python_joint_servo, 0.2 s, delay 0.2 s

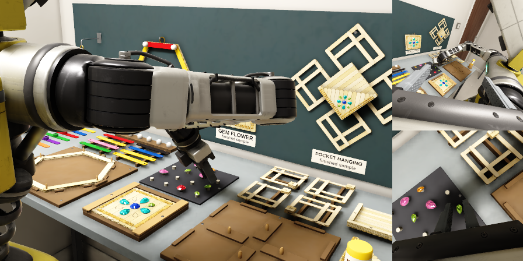R joints 80 35 -104 102 -131 84 114, 494 -194 848, 39 -31 -87, -63 -78 0, 23. L joints 10 51 62 134 -37 91 0, 208 249 1234, 30 -93 -22, -94 -33 12, 110. Torso joints 411. Base. Camera -388 -503 1288, 88 35 -32, 37 -93 2
right.servo_j([1.405, 0.619, -1.815, 1.783, -2.279, 1.464, 1.996])
right.gripper.move(0.023)
left.servo_j([0.181, 0.896, 1.074, 2.336, -0.643, 1.596, 0.005])
left.gripper.move(0.110)
torso.move(0.411)
base.move(0.000, 0.000, 0.000)

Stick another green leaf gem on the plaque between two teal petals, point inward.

right.servo_j([1.374, 0.601, -1.820, 1.750, -2.299, 1.456, 2.024])
